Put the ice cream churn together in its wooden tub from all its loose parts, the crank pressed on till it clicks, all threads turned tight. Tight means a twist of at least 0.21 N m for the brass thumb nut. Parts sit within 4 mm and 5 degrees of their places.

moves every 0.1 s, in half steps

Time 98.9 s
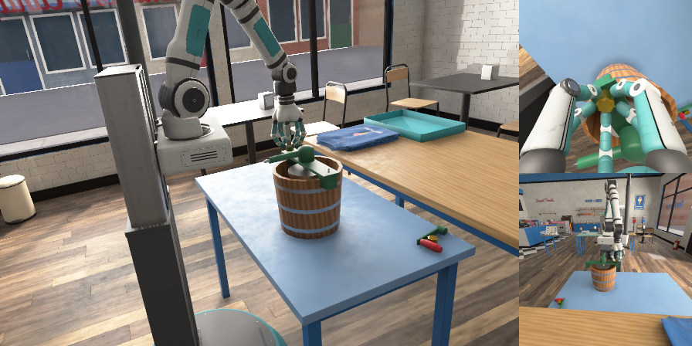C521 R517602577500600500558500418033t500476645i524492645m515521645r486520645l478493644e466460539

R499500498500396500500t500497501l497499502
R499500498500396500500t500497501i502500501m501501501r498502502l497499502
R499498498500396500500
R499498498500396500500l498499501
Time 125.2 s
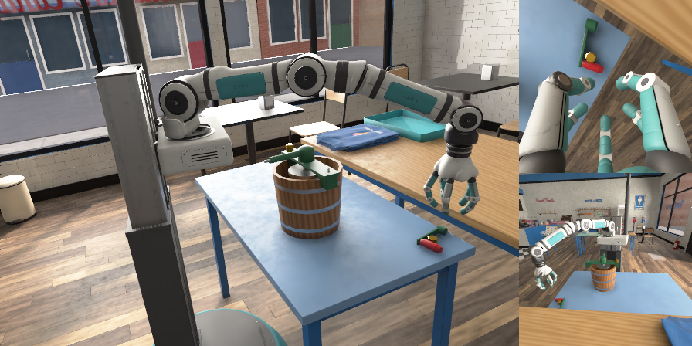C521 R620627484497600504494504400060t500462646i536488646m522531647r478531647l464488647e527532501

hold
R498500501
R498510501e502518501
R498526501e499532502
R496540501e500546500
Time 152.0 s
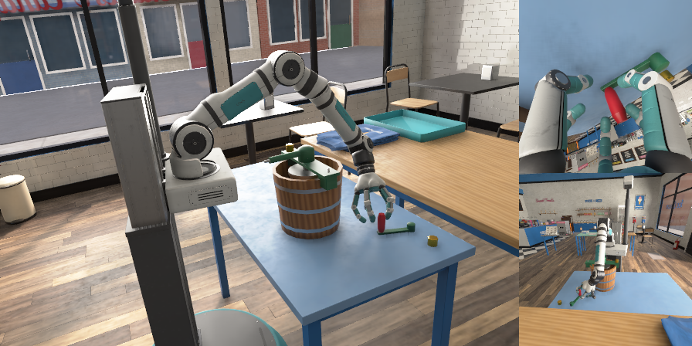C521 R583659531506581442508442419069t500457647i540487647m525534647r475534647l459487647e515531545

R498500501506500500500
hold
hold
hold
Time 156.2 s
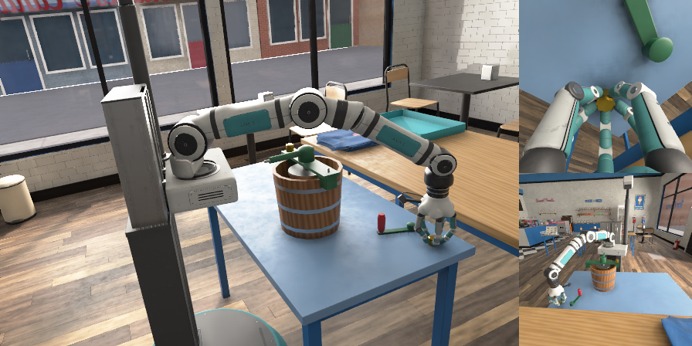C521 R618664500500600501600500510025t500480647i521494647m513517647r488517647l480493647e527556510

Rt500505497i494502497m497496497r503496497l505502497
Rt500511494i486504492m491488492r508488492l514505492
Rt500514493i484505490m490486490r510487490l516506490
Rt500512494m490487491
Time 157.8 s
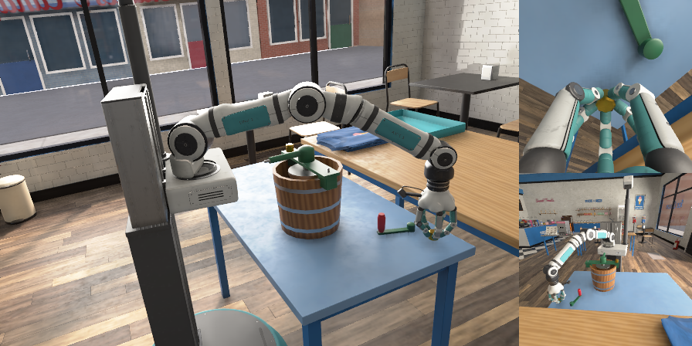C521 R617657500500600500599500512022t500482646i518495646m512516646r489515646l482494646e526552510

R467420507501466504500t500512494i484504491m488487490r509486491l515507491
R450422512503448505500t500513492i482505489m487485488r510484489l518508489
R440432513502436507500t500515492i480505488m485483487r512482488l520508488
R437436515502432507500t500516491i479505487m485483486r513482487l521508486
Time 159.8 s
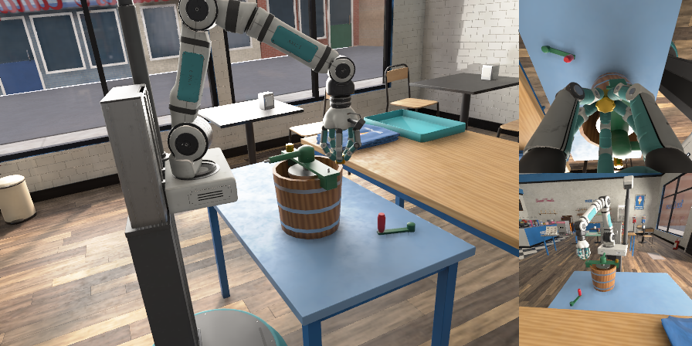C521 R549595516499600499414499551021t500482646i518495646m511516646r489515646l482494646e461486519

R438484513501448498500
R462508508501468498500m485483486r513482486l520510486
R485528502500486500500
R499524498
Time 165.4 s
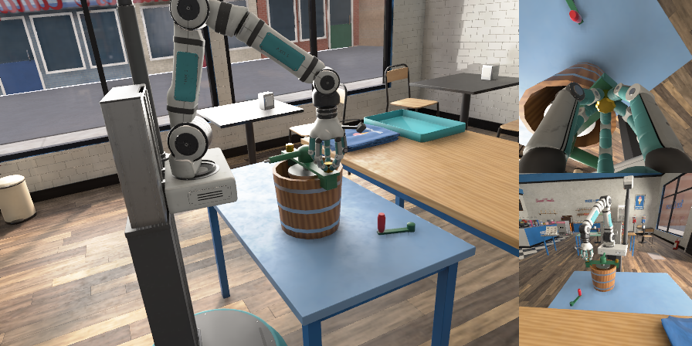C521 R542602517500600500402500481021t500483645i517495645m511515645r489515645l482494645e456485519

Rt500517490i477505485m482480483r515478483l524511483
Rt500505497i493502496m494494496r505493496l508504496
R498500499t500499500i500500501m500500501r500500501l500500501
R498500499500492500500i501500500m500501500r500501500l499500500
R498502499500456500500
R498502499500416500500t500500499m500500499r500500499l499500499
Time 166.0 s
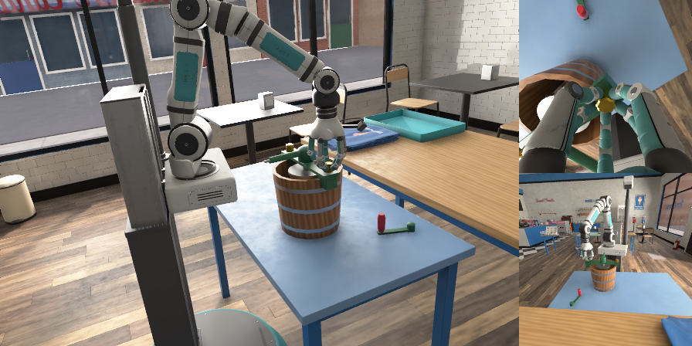C521 R542602517500600500409500459025t500481646i520495646m512517646r488517646l480493646e456485519

R498502499500398500500t500497499i502498499m501502499r499502499l497500499
R498500499500396500500t500492500i506496500m504505500r496505500l493498500
R499500498500396500500t500491501i507495500m504506500r495507500
R499498498500394500500t500494501m503504501r496505501l496498501
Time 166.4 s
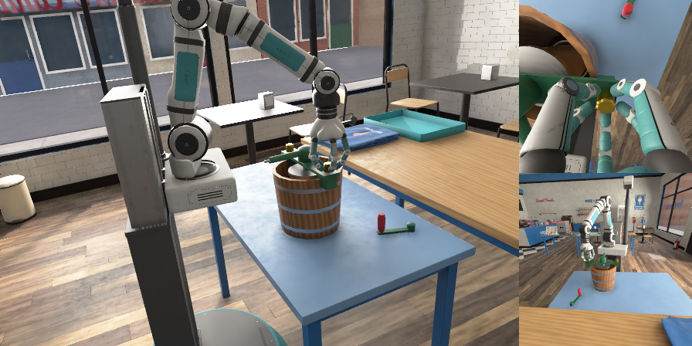C521 R542603517500600500465500406038t500473646i525492646m516522646r484522646l474492646e456485519

R499498498502394501500t500498501i503499501r498502501
R500498500502396501500r500500501
R500500500500396500500
R499500498500396500500i499500500
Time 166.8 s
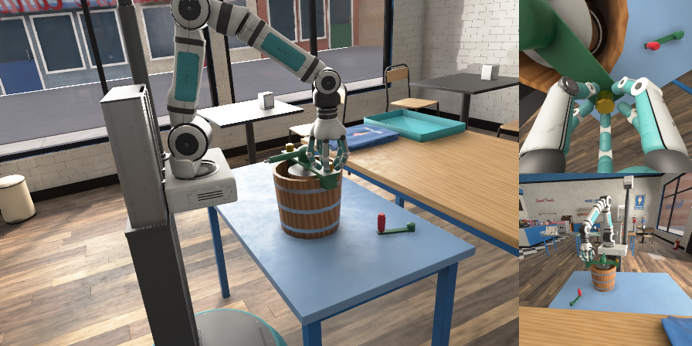C521 R542603517499600500542500409040t500472647i527491647m516523646r483523647l474491646e457485519

R499498498500396500500
R499498498500394500500
R498498499500394500500
R498500499500396500500
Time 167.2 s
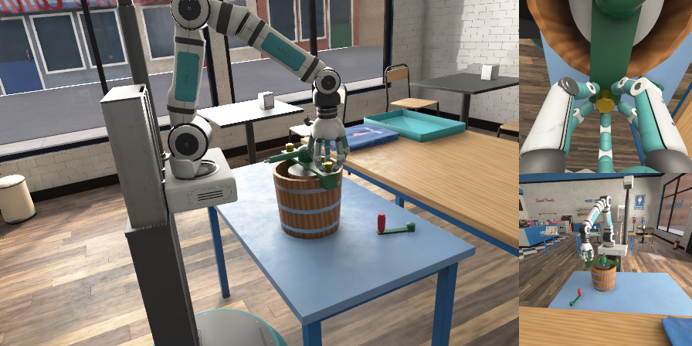C521 R542603517499600500594501466040t500472647i527491646m516523646r483523647l474491646e457485519

R498500499500396500500
R499498498502396501500
R499498498502396501500
R499498498500394500500
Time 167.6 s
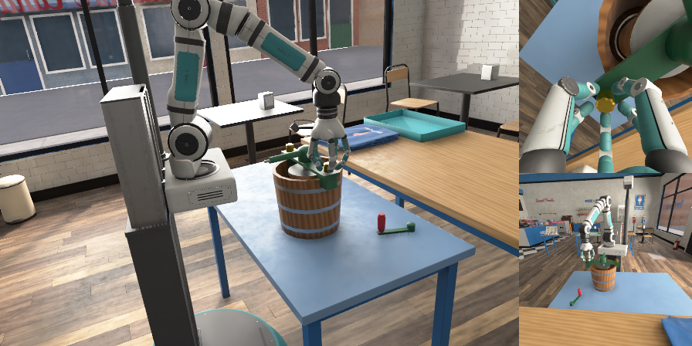C521 R542603517499600500590501543040t500472647i527491646m516523646r483523647l474491646e456485519

R500500500500394500500
R500500500500396500500
R498498499501396498500
R499498498501396498500
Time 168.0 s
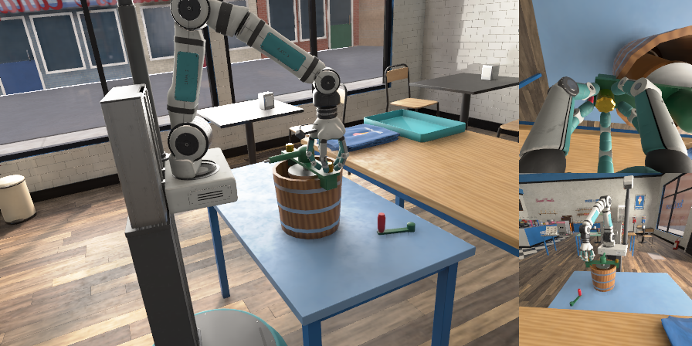C521 R542603517500600500532500595040t500472647i527491646m516523646r483523647l474491646e456485519

R499498498500396500500
R498500499500394500500
R498500499500394500500
R499498498500396500500
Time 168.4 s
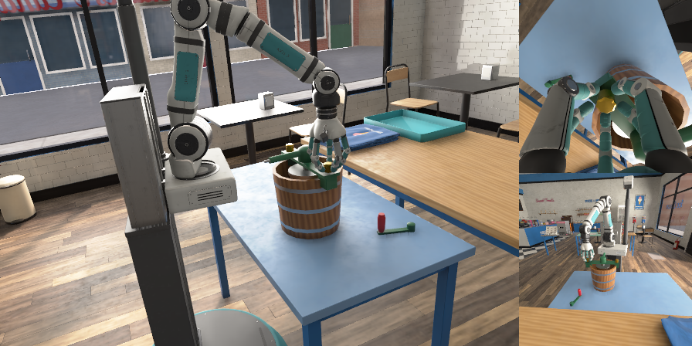C521 R542603517500600500455500589040t500472647i527491646m516523646r483523647l474491646e456485519

R499498498500396500500
R498498499500396500500
R498498499500396500500r500499500l499500500
R499500498500422500500t500504500i497501500m498497500r502497500l503501500
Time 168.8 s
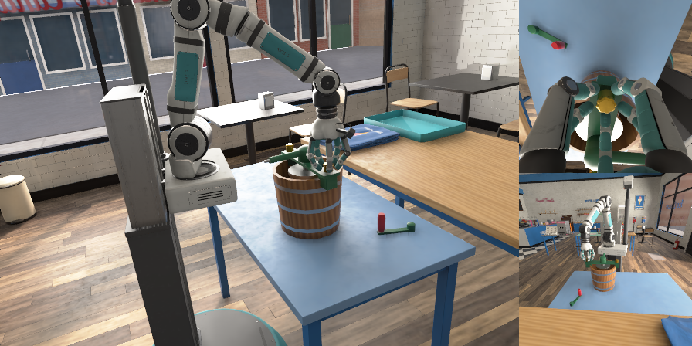C521 R542603517500600500406500533040t500472647i527491646m516523646r483523647l474491646e456485519

R499500498502464501500t500505500i496502500m497496500r503496500l504501500
Rt500505500i496502500r503496500
R498500499t500505500i495502500m497496500r503496500l504501500
R498500499500528500500t500505500i495501500m497496500r503496500l504501500
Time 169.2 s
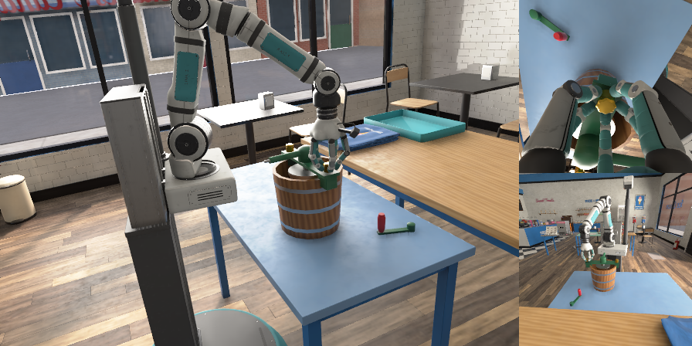C521 R542603517500600501404500528029t500478647i522493647m513519647r487518647l478493646e456485519

R498500499498570499500i496501500l504502500
R499498498498598499500t500502499i497501499m498498499r502497498l502501499
R499498498500604500500t500507496i490504494m493491494r507491494l509503495
R498498499500606500500t500513493i484506490m489485490r510485490l515505491
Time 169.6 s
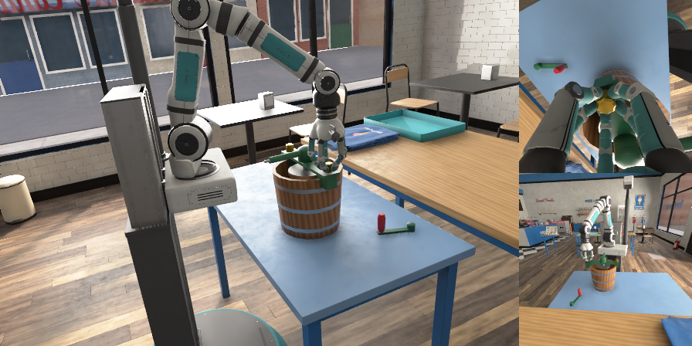C521 R542603517500600500446500584024t500480646i519494646m512517646r489516646l482494645e456485519

R498498499500606500500t500512493m490486491
R498498499500604500500t500514492i482506489m489484489r511484489l515505491
R498496499500604500500
R498496499500606500500t500515491i481507488m489483487r511483487l517506489
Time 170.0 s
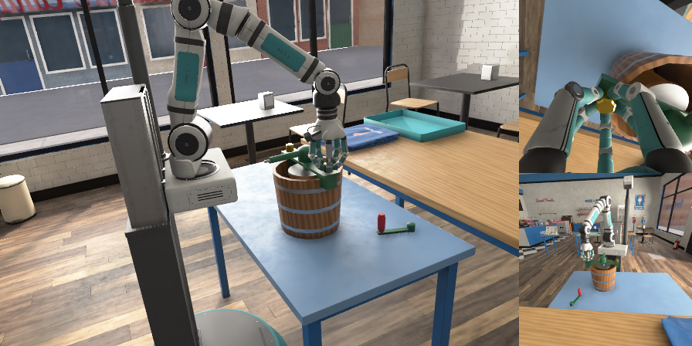C521 R542603517500600500522500598022t500481646i518493645m511516646r489515646l483494644e457485519

R498496499500606500500t500516491
R498496499500604500500
R498496499500604500500t500517490i479508487m488482487r512482487l518507489
R498496499500606500500i478508486m488481486r512481486l519507488
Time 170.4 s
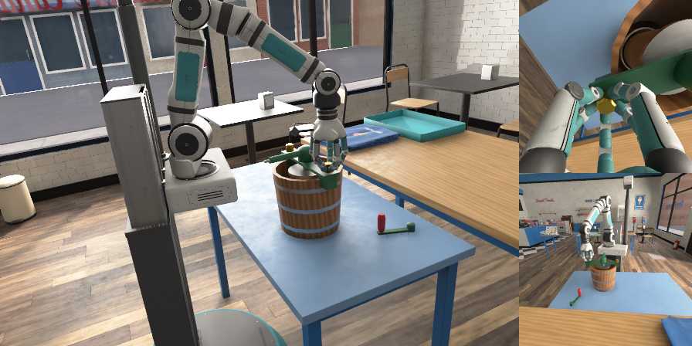C521 R542603517499600500585501553022t500481646i518494645m511516645r489515645l483494644e457485519

R500496500500606500500t500518489
R500496500500604500500
R500496500500604500500
R500496500500606500500
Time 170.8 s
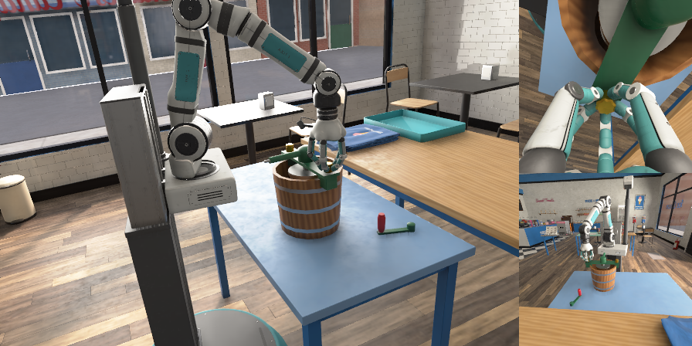C521 R542603517499600500597501477022t500481646i518494645m511516645r489515645l483494644e457485519

R500494500498606499500m488480485l519508487
R500494500499604498500
R500494500501604498500
R500494500500606500500r513480485
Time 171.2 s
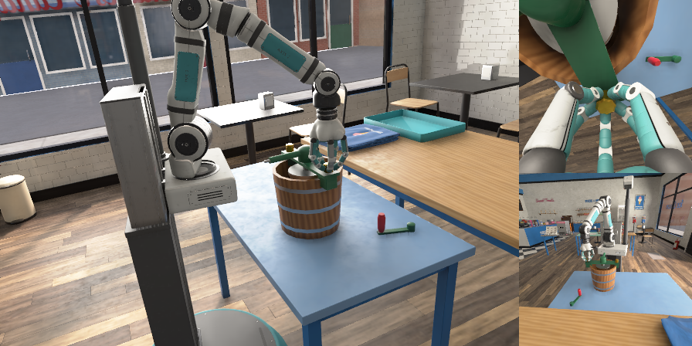C521 R542603517499600500552501414022t500481646i518494645m511516645r489515645l483494644e457485519

R500494500500606500500
R500494500500604500500t500518489i478507485m489479485l519508487
R500494500500604500500
R500494500498606499500
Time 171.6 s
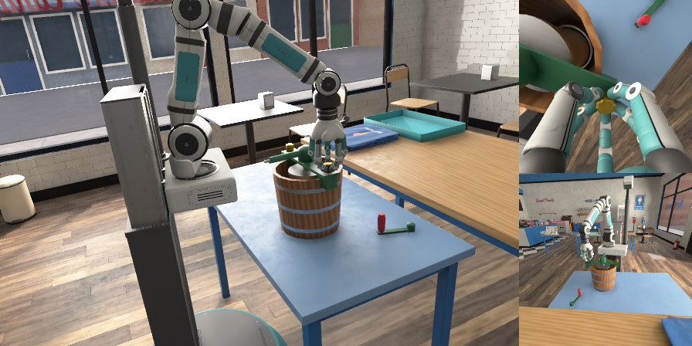C521 R542603517499600501475500403022t500481646i518494645m511516645r489515645l483494644e457485519

R500494500499606498500l520508487
R501494498501606498500t500519489i477507485m489478485r513479485
R501494498500604500500
R501494498500604500500
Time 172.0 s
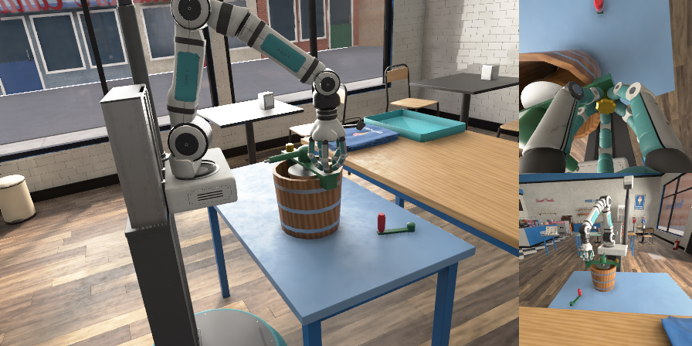C521 R542603517500600500414500449022t500481646i518494645m511516645r489515646l483494644e457485519

R501494498500592500500
R501494498500554500500
Rt500518489i478507486m489479485r512479485l519508487
hold
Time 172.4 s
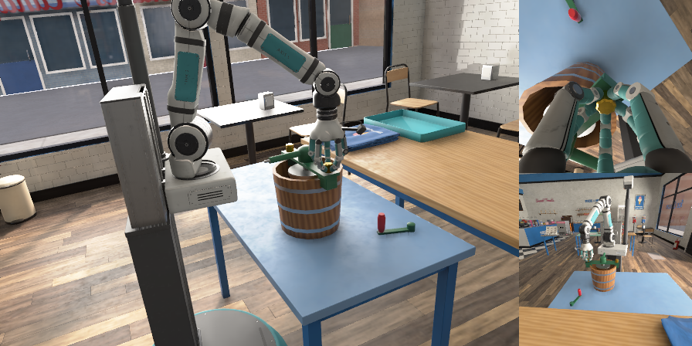C521 R542603517500600501402500481022t500481646i518494645m511516645r489515646l483494644e457485519

hold
Rt500512494i485505492m493485492r508486492l513505493
R501492498t500503498i496501498m498496498r502496498l503501498
Rt500499500i501500500m500501500r500501500l499500500
R499494498500492500500
R499494498500454500500t500499499i500500499m500500499r500500499
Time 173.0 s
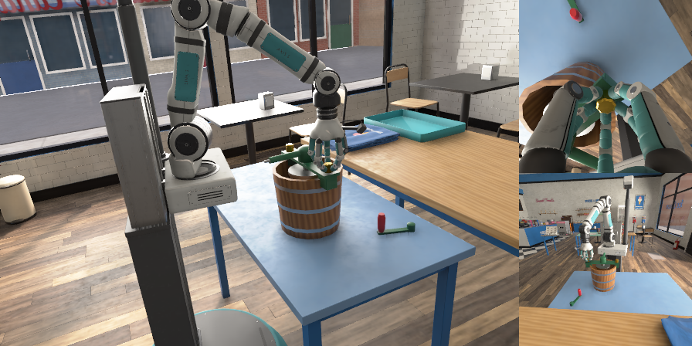C521 R542603517500600500403500475026t500479646i520494646m512518646r488517646l481494645e457485519

R498496499500416500500i501500499m501500499r500500499l500500499
R498498499501398498500t500496500i503498500m503501499r498502499l497499499
R499500498501396498500t500494501i506497500m504504500r496505500l493499500
R499500498500396500500t500494501i506498501m504504501r496506500l492498501
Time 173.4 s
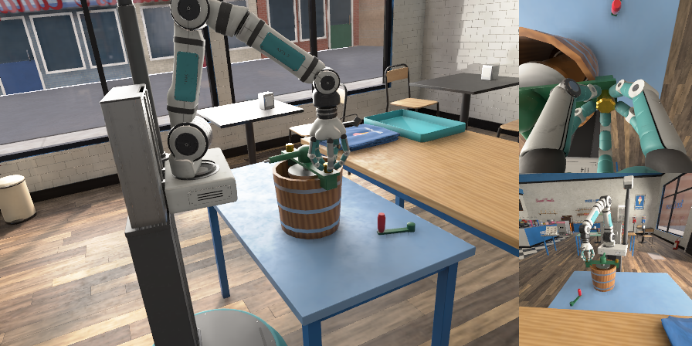C521 R542603517500600500447500415034t500475646i523492645m515520646r485520646l477493644e456485519

R498500499500394500500l495499502
R498498499500394500500i502500501r499502501
R499498498500396500500
R499498498500396500500
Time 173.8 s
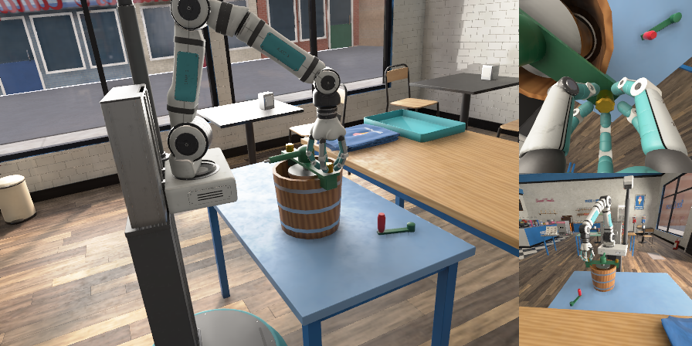C521 R542603517500600500523500403040t500473646i526491646m516522646r483523647l473492646e456485519

R498500499500396500500
R498500499500394500500
R499498498500394500500
R499498498500396500500
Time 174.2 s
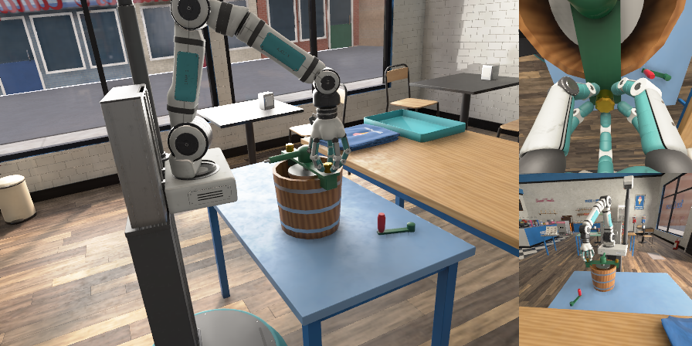C521 R542603517500600500586500449040t500473646i526491646m516522646r484523647l474492646e456485519

R498498499499396502500
R498498499499396502500
R499498498502396501500
R499500498502394501500
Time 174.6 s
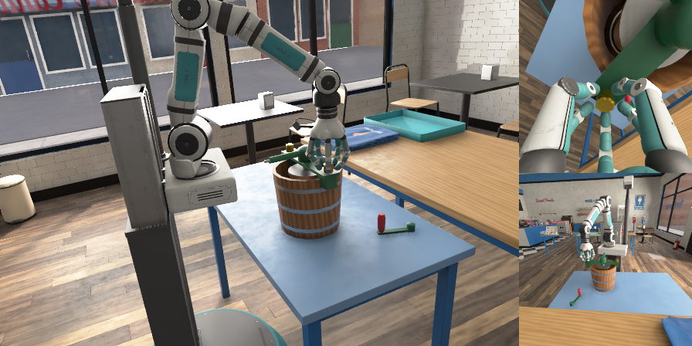C521 R542602517499600500597501525040t500473646i526491646m516522646r484523647l474492646e456485519

R498500499500394500500
R500498500500396500500
R499498498500396500500
R499498498501396498500
